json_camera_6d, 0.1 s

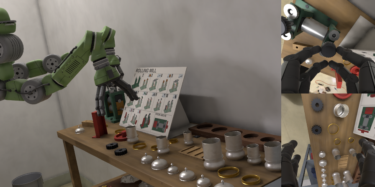R -86 42 1355, 37 92 10, 80 -37 47, 126, tips 18 -74 147, 18 74 147, -18 74 147, -18 -74 147. L -142 -49 1854, 11 99 8, 84 -5 -54, 31, tips 18 24 146, 18 -23 146, -18 -7 147, -18 8 146. Base. Camera 430, -17 -97 -16
{"right": {"position": [-0.086, 0.042, 1.355], "rotation": [-0.469, 0.089, 0.879, 0.804, -0.370, 0.466], "gripper": 0.126, "thumb": [0.018, -0.074, 0.147], "index": [0.018, 0.074, 0.147], "middle": [-0.018, 0.074, 0.147], "ring": [-0.018, -0.074, 0.147]}, "left": {"position": [-0.142, -0.049, 1.854], "rotation": [0.535, -0.126, 0.835, 0.838, -0.051, -0.544], "gripper": 0.031, "thumb": [0.018, 0.024, 0.146], "index": [0.018, -0.023, 0.146], "middle": [-0.018, -0.007, 0.147], "ring": [-0.018, 0.008, 0.146]}, "base": [0.000, 0.000, 0.000]}

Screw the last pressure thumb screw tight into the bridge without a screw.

{"right": {"position": [-0.086, 0.042, 1.355], "rotation": [-0.469, 0.090, 0.879, 0.804, -0.370, 0.466], "gripper": 0.126, "thumb": [0.018, -0.074, 0.147], "index": [0.018, 0.074, 0.147], "middle": [-0.018, 0.074, 0.147], "ring": [-0.018, -0.074, 0.147]}, "left": {"position": [-0.140, -0.050, 1.852], "rotation": [0.383, -0.118, 0.916, 0.915, -0.091, -0.394], "gripper": 0.049, "thumb": [0.018, 0.034, 0.146], "index": [0.018, -0.031, 0.146], "middle": [-0.018, -0.025, 0.147], "ring": [-0.018, 0.025, 0.146]}, "base": [0.000, 0.000, 0.000]}
